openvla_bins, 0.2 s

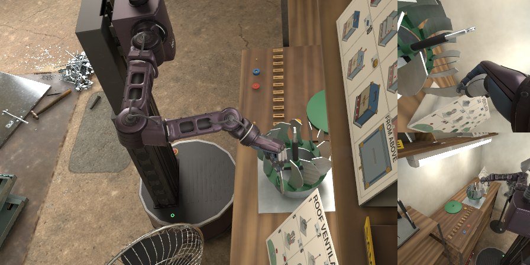R 227 100 1333, 29 91 29, 94 -21 -28, 0, tips 13 35 105, 15 45 106, 6 37 55, -8 36 48, -18 34 44. Base. Camera 1356, -18 -61 -77

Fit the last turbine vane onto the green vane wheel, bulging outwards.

127 117 136 128 128 128 0 128 128 128 128 128 128 128 128 128 128 128 128 128 128 128 128 128 128
